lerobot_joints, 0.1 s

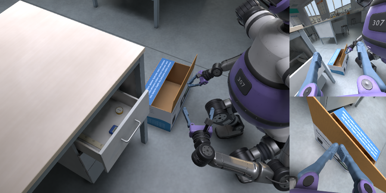R joints -41 -3 16 95 31 -8 143, 234 -379 380, 71 -20 -67, -11 -98 18, 0. L joints 25 29 -23 98 120 -84 110, 415 94 802, -29 -95 -7, -96 29 0, 100. Torso joints 46. Camera 764 671 1747, -13 -60 -79, -97 25 -3
{"right_j1.pos": -40.6, "right_j2.pos": -2.9, "right_j3.pos": 15.9, "right_j4.pos": 94.6, "right_j5.pos": 30.9, "right_j6.pos": -7.8, "right_j7.pos": 142.6, "right_grip.pos": 0, "left_j1.pos": 25.3, "left_j2.pos": 28.6, "left_j3.pos": -22.6, "left_j4.pos": 97.5, "left_j5.pos": 120.3, "left_j6.pos": -84.0, "left_j7.pos": 109.9, "left_grip.pos": 100, "t1.pos": 46.1}

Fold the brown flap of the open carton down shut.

{"right_j1.pos": -36.8, "right_j2.pos": 0.2, "right_j3.pos": 14.2, "right_j4.pos": 87.4, "right_j5.pos": 31.3, "right_j6.pos": -4.9, "right_j7.pos": 141.3, "right_grip.pos": 0, "left_j1.pos": 25.3, "left_j2.pos": 28.6, "left_j3.pos": -22.6, "left_j4.pos": 97.5, "left_j5.pos": 120.3, "left_j6.pos": -84.0, "left_j7.pos": 109.9, "left_grip.pos": 100, "t1.pos": 46.1}
